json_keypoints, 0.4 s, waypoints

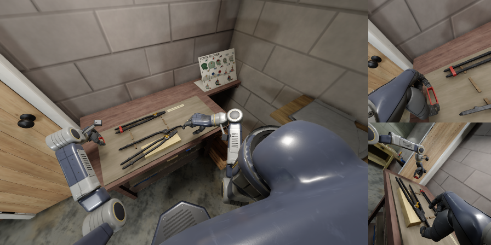R 419 -260 134, 33 38 -87, 56 66 50, 32, tips 15 14 125, 15 80 125, 6 44 74, -10 41 66, -21 39 60. L 618 166 109, 3 -17 -98, -99 -15 -1, 29, tips 16 -14 124, 16 -71 125, 7 -45 63, -10 -43 55, -22 -42 51. Base. Camera 99 -40 668, 55 -32 -77, -51 -86 0
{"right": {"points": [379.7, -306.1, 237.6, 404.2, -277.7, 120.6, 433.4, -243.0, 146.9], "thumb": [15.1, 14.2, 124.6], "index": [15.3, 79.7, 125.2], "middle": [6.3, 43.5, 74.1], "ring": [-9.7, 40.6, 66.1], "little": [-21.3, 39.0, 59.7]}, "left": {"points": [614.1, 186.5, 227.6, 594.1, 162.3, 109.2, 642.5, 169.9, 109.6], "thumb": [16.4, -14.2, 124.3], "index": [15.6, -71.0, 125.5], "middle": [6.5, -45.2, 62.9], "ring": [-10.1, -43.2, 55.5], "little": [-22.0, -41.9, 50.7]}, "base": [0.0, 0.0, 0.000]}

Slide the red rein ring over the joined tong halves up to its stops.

{"right": {"points": [379.9, -306.0, 237.7, 404.3, -277.7, 120.6, 433.7, -242.8, 147.0], "thumb": [15.2, 13.9, 124.6], "index": [15.3, 79.9, 125.2], "middle": [5.8, 43.5, 74.3], "ring": [-9.7, 40.9, 66.1], "little": [-21.1, 39.0, 60.0]}, "left": {"points": [536.3, 109.5, 219.3, 512.9, 151.9, 108.2, 546.4, 156.9, 108.3], "thumb": [16.4, -32.2, 121.3], "index": [17.6, -53.1, 121.1], "middle": [6.6, -44.8, 63.3], "ring": [-10.2, -43.5, 55.4], "little": [-21.6, -41.9, 50.6]}, "base": [0.1, -0.2, 0.000]}
